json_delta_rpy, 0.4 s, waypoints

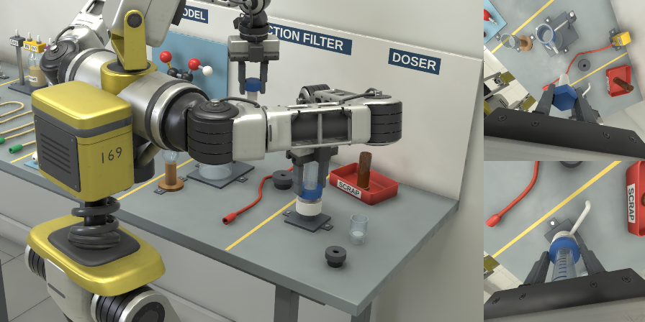R 441 -118 92, 0 0 -100, 98 -20 0, 57. L 440 71 273, 0 0 -100, 81 -59 1, 36. Base. Camera -757 -1086 884, 64 63 -43, 71 -70 3

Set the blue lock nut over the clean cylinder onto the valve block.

{"right": {"position": {"x": 0.0, "y": 0.0, "z": -1.9}, "rotation": {"roll": 0.0, "pitch": 0.0, "yaw": 2.9}, "grip": 0.59}, "left": {"position": {"x": 0.2, "y": -0.2, "z": 0.0}, "grip": 0.00}}
